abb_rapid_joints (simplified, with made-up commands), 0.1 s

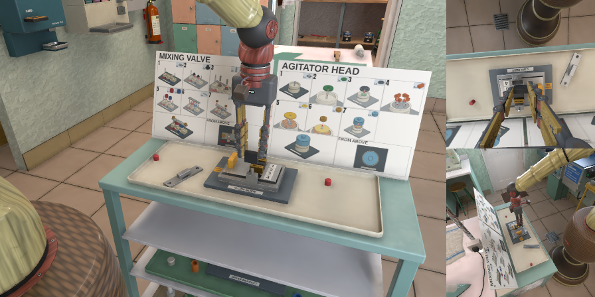R joints 18 -8 71 63 0 54 -26, 553 -168 113, -1 0 -100, -14 99 0, 33. Torso joints 247. Camera -83 -461 494, 76 44 -48, 50 -87 -1
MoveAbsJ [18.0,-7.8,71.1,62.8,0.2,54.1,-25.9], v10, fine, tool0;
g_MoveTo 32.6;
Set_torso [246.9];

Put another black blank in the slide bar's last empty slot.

MoveAbsJ [19.1,-7.5,71.6,62.9,0.3,52.7,-29.0], v100, fine, tool0;
g_MoveTo 0.0;
